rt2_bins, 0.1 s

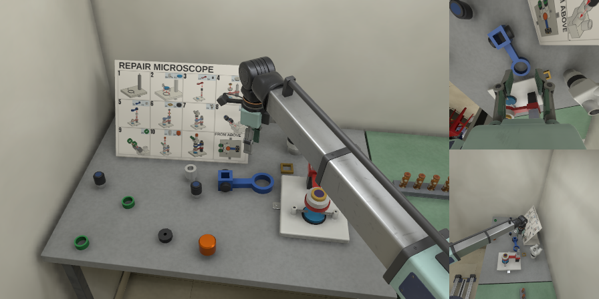R 509 -712 141, 0 0 -100, -29 -96 0, 43. Base. Camera 486 142 891, 9 -73 -67, -99 -12 1

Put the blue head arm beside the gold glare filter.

0 132 134 115 127 128 144 141 128 128 128
